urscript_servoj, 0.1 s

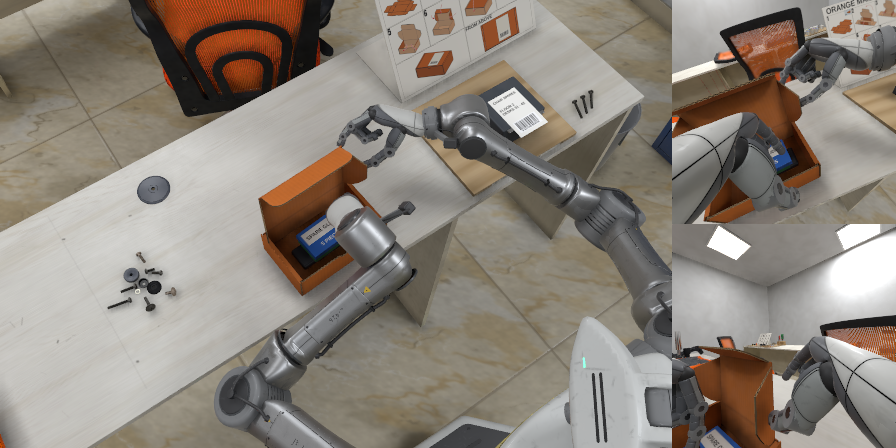R joints 43 36 -25 99 79 -41 19, 732 -65 159, 3 80 -60, 81 33 48, 31, tips 13 19 134, 16 84 135, 7 47 80, -11 43 71. L joints 54 28 -46 122 38 -101 88, 596 -2 121, -7 -32 -95, -99 -7 10, 33, tips 13 -18 134, 16 -88 136, 7 -47 80, -11 -44 71. Torso joints 574. Base. Camera 95 367 1302, 40 -24 -88, -53 -85 -1
servoj([0.7435, 0.6330, -0.4294, 1.7226, 1.3813, -0.7213, 0.3305]) # right
rq_move(180) # right
set_thumb([0.013, 0.019, 0.134]) # right
set_index([0.016, 0.084, 0.135]) # right
set_middle([0.007, 0.047, 0.080]) # right
set_ring([-0.011, 0.043, 0.071]) # right
servoj([0.9439, 0.4961, -0.7983, 2.1372, 0.6629, -1.7679, 1.5429]) # left
rq_move(173) # left
set_thumb([0.013, -0.018, 0.134]) # left
set_index([0.016, -0.088, 0.136]) # left
set_middle([0.007, -0.047, 0.080]) # left
set_ring([-0.011, -0.044, 0.071]) # left
set_torso([0.574])
set_base([0.000, 0.000, 0.0000])

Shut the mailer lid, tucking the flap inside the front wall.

servoj([0.7741, 0.6438, -0.3922, 1.6928, 1.5658, -0.7494, 0.0025]) # right
set_thumb([0.014, 0.018, 0.134]) # right
servoj([0.8345, 0.6302, -0.6866, 2.2443, 0.7081, -1.6841, 1.4741]) # left
rq_move(178) # left
set_index([0.016, -0.084, 0.135]) # left
set_base([0.000, 0.000, -0.0003])
